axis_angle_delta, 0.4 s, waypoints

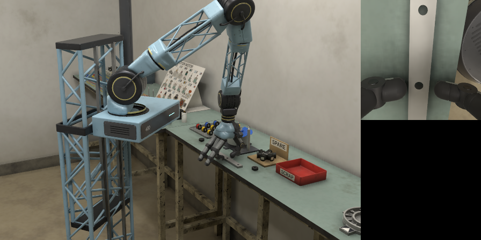R 348 362 12, 0 0 -100, -62 -79 0, 32, tips 0 -29 158, 30 121 160, 0 26 160, -30 121 160. Base. Camera 969 -1486 793, -40 87 -30, 91 42 -1

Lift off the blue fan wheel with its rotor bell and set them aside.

position: 0.0 0.0 0.4; gripper: 3.2; thumb: 0.0 0.0 0.0; index: 0.0 0.3 -0.3; middle: 0.0 0.0 0.0; ring: 0.0 0.4 -0.3
base: 0.0 0.0 0.0
